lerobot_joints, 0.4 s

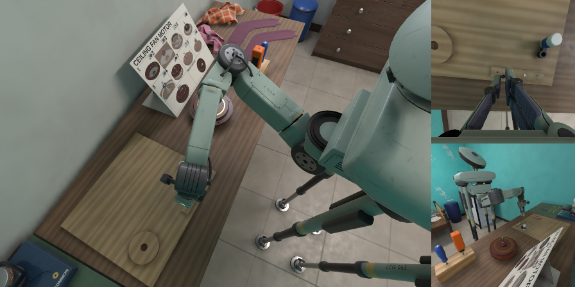R joints 13 107 -82 127 -82 88 104, 492 309 884, 17 4 -98, 20 -98 -1, 8. Torso joints 611. Base. Camera 310 399 1602, 27 -38 -88, -82 -57 -1
{"j1.pos": 13.1, "j2.pos": 106.9, "j3.pos": -81.9, "j4.pos": 127.0, "j5.pos": -81.8, "j6.pos": 88.0, "j7.pos": 103.6, "grip.pos": 7, "t1.pos": 611.0, "forward.pos": 0.0, "left.pos": 0.0, "turn_left.pos": 0.0}

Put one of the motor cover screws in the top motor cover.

{"j1.pos": 31.3, "j2.pos": 104.1, "j3.pos": -76.4, "j4.pos": 132.4, "j5.pos": -81.5, "j6.pos": 89.4, "j7.pos": 88.5, "grip.pos": 0, "t1.pos": 611.8, "forward.pos": 0.0, "left.pos": 0.0, "turn_left.pos": 0.0}
